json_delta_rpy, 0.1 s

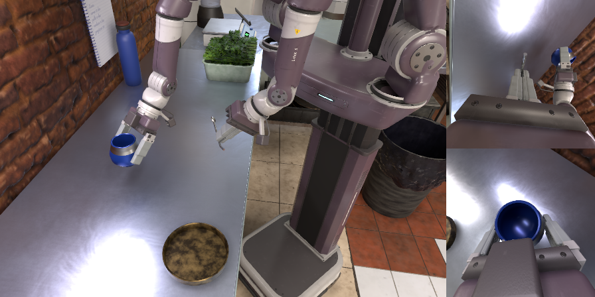R 581 -251 110, 67 10 -74, 16 -99 0, 91. L 355 -95 163, 39 -52 -76, 75 -30 60, 4. Camera 760 445 667, -47 -62 -63, -80 60 1

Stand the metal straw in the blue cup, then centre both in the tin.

{"right": {"position": {"x": 6.2, "y": 27.0, "z": 0.3}, "rotation": {"roll": -0.3, "pitch": 0.4, "yaw": 4.3}, "grip": 0.81}, "left": {"position": {"x": 15.8, "y": 13.7, "z": 9.9}, "rotation": {"roll": 0.5, "pitch": -5.8, "yaw": -2.6}, "grip": 0.00}}
